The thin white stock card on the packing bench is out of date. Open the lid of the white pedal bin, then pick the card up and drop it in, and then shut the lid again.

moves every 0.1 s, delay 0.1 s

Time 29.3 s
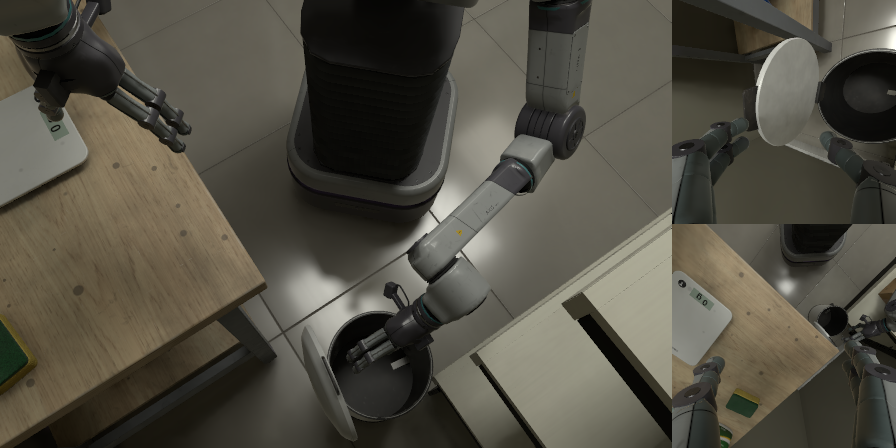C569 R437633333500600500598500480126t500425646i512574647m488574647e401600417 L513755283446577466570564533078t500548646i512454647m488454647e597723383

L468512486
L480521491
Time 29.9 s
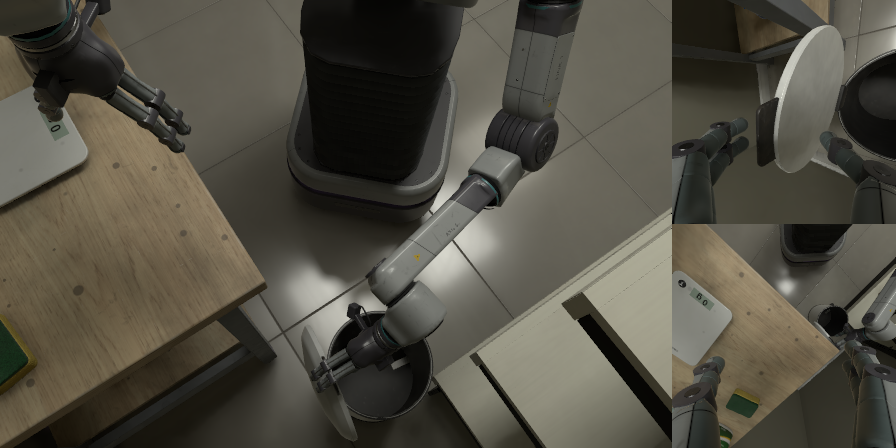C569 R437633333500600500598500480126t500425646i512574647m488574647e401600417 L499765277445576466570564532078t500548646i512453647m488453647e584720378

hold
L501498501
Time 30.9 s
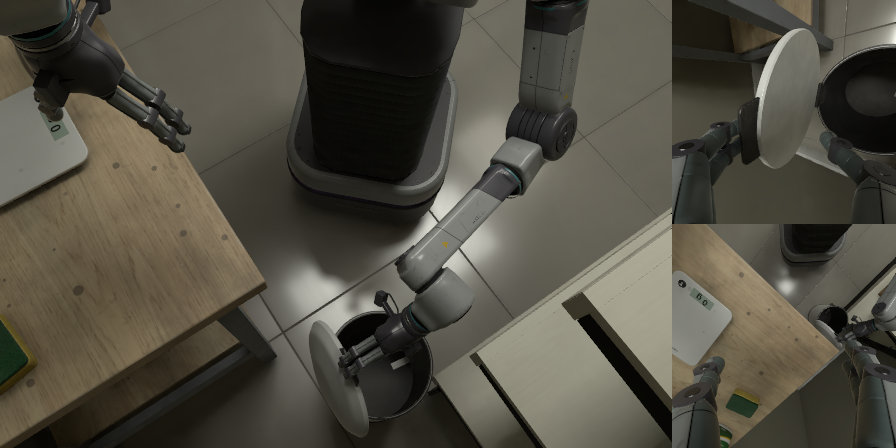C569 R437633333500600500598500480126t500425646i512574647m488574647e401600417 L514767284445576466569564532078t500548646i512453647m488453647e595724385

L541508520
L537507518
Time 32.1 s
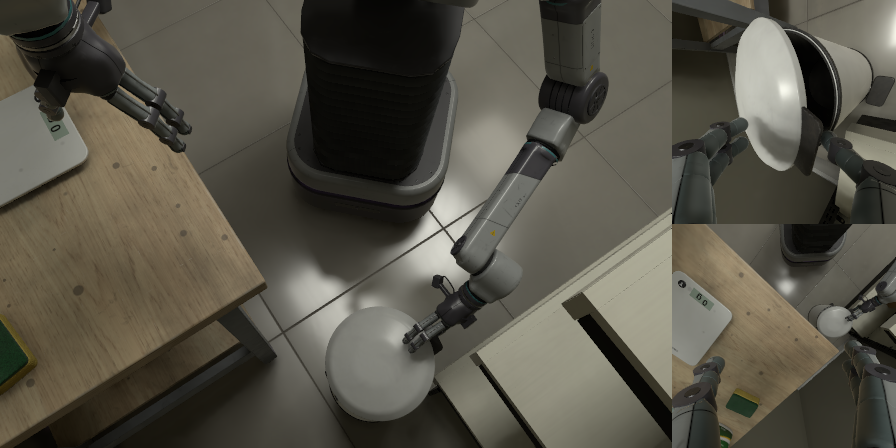C569 R437633333500600500598500480126t500425646i512574647m488574647e401600417 L547806299447573458567567531078t500548646i512453647m488453647e615728407

L503537502497498500500
L503523502t500499500
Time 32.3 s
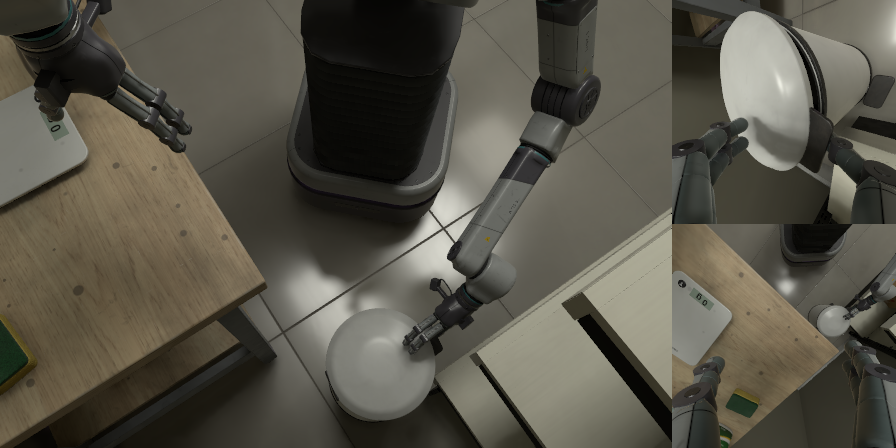C569 R437633333500600500598500480126t500425646i512574647m488574647e401600417 L548815299447572455566568531079t500549645i512453647m488453647e612729406

L508511505
L516500508
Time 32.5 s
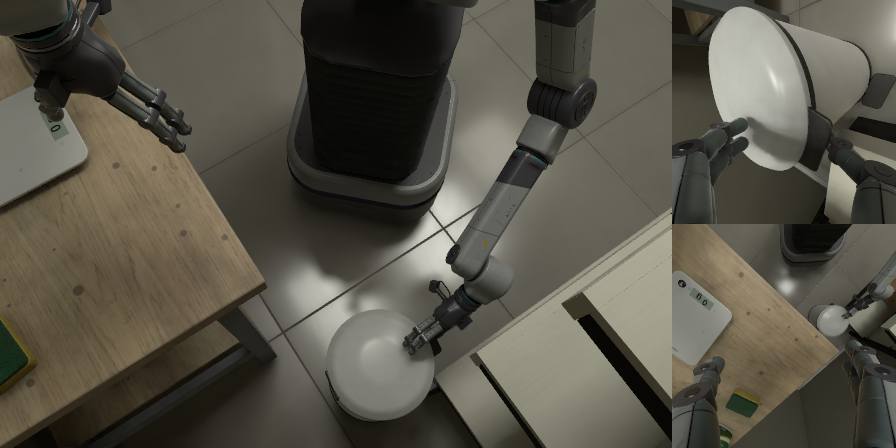C569 R437633333500600500598500480126t500425646i512574647m488574647e401600417 L548820300447572454566568531078t500549645i512453647m488453647e610730405

L530492514e522496515
L540484519e534491521
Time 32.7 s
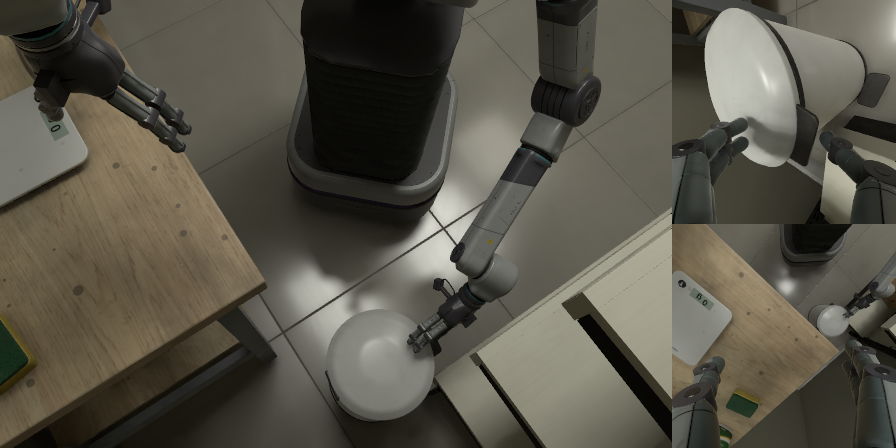C569 R437633333500600500598500480126t500425646i512574647m488574647e401600417 L552819301448572454566568531078t500548646i512453647m488453647e612729406

L541475521
L537466517
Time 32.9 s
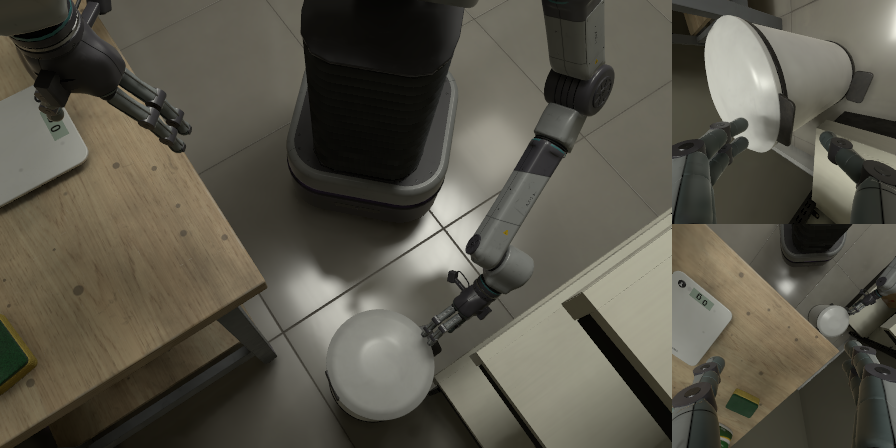C569 R437633333500600500598500480126t500425646i512574647m488574647e401600417 L561816306448572454567568531078t500548646i512453647m488453647e618728411

L525470513
L515477508
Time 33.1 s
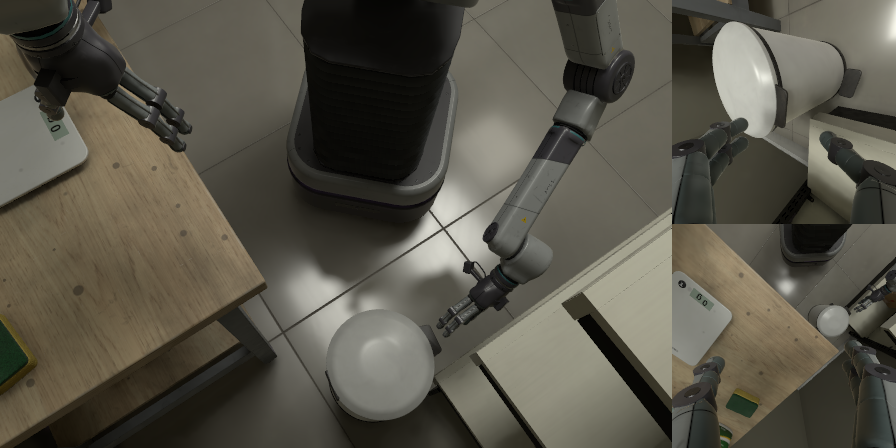C569 R437633333500600500598500480126t500425646i512574647m488574647e401600417 L568809309448572454567568531078t500548646i512453647m488453647e627724416

L506488503
L502494501
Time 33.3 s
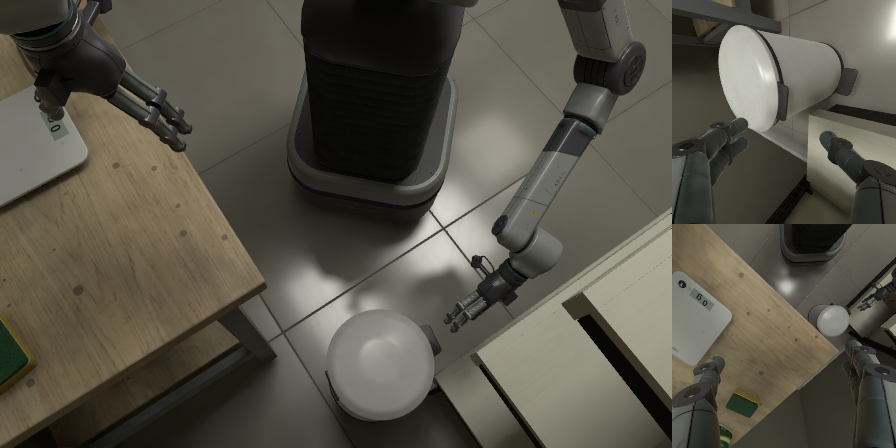C569 R437633333500600500598500480126t500425646i512574647m488574647e401600417 L570806310448572454566568531078t500548646i512453647m488453647e632722418

hold
hold
hold
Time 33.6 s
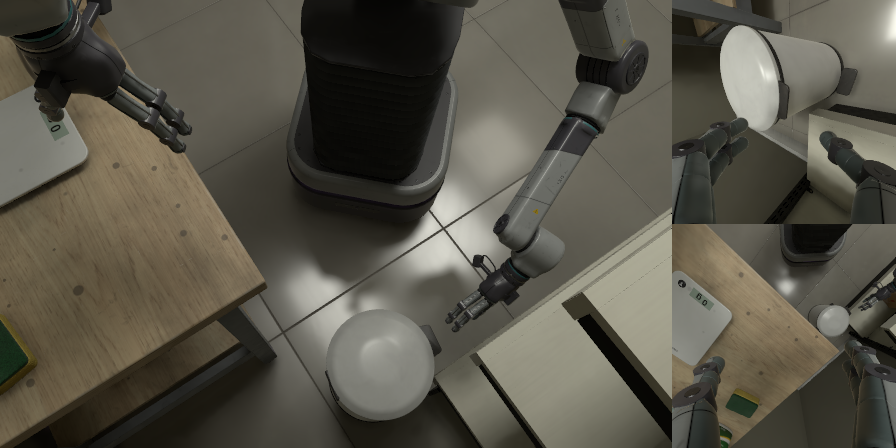C569 R437633333500600500598500480126t500425646i512574647m488574647e401600416 L571805310448572454566568531078t500548646i512453647m488453647e633721418

hold
hold
L499498500
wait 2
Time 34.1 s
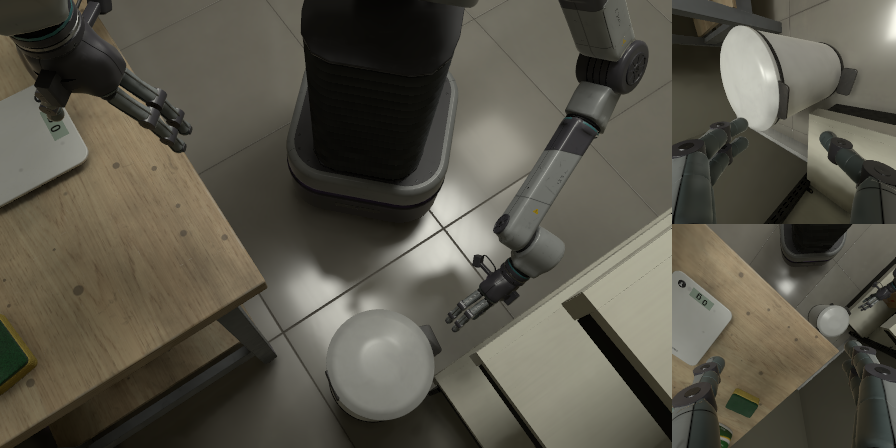C569 R437633333500600500598500480126t500425646i512574647m488574647e401600416 L571805310448572454566568531078t500548646i512453647m488453647e633721418

hold
L500499501
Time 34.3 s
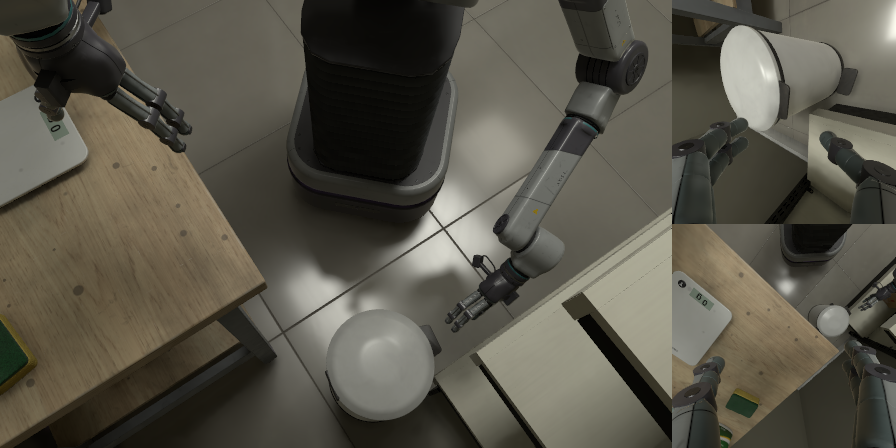C569 R437633333500600500598500480126t500425646i512574647m488574647e401600416 L570805310448572454566568531078t500548646i512453647m488453647e632721418

hold
hold
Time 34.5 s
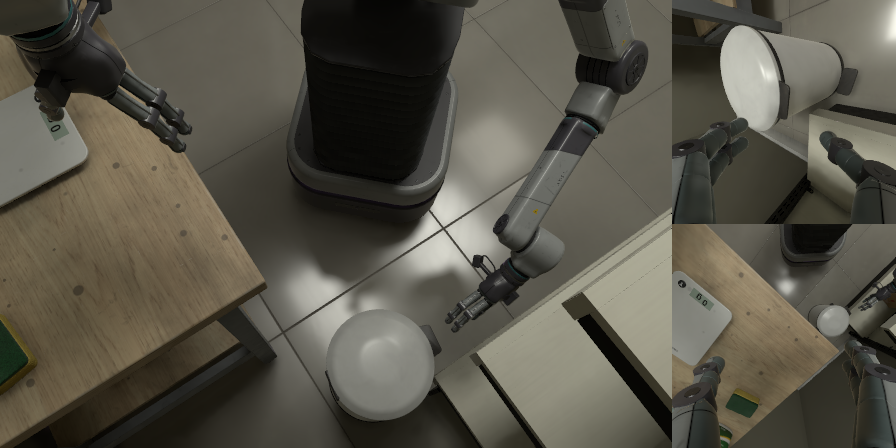C569 R437633333500600500598500480126t500425646i512574647m488574647e401600416 L570805310448572454566568531078t500548646i512453647m488453647e632721418

hold
hold
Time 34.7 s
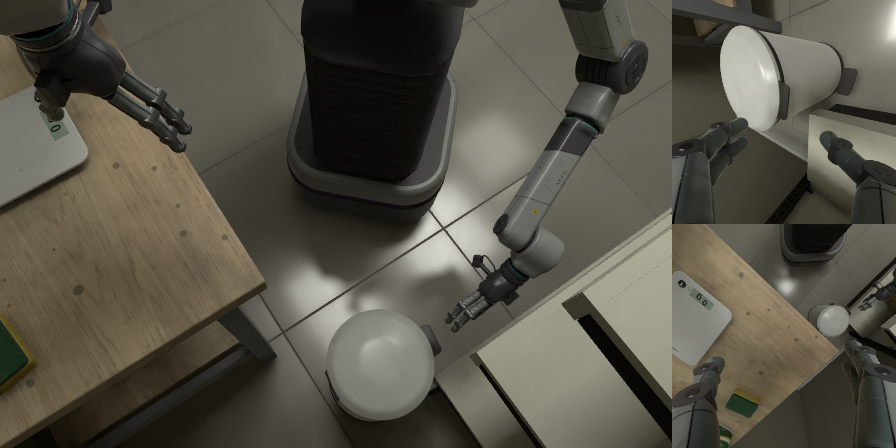C569 R437633333500600500598500480126t500425646i512574647m488574647e401600416 L570805310448572454566568531078t500548646i512453647m488453647e632721418

hold
hold
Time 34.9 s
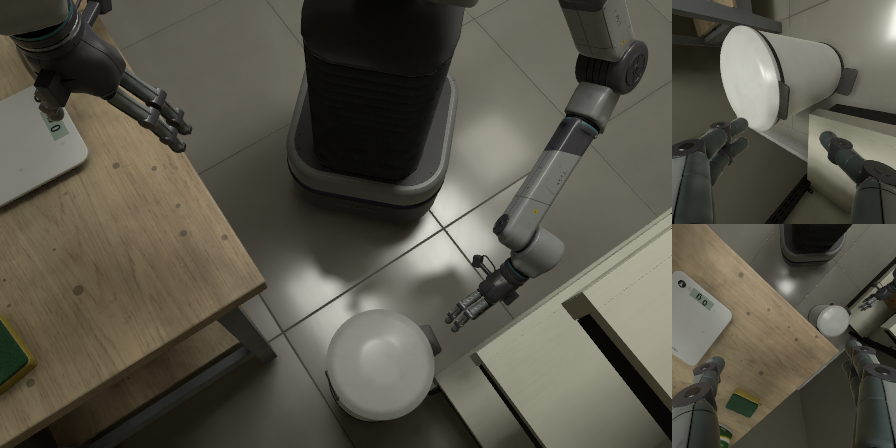C569 R437633333500600500598500480126t500425646i512574647m488574647e401600416 L570805310448572454566568531078t500548646i512453647m488453647e632721418

done
